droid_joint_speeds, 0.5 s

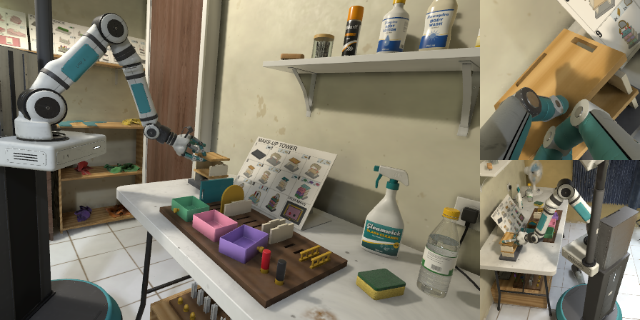R joints -49 30 128 -140 49 -16, 545 366 900, 88 26 -40, -38 -13 -92, 10, tips 0 0 142, -20 7 93, 8 17 152, -8 17 152, -98 -32 140. Torso joints 611. Base. Camera 730 -898 1153, -1 98 -20, 99 3 10

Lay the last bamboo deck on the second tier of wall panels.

[0.00, 0.05, -0.01, -0.02, 0.04, 0.04, 1.00, 0.000, 0.000, 0.000, 0.000, 0.000, 0.000, 0.000, 0.000, 0.000, 0.000, 0.000, 0.000, 0.000, 0.000, 0.000, 0.000, 0.000, 0.000, 0.000]
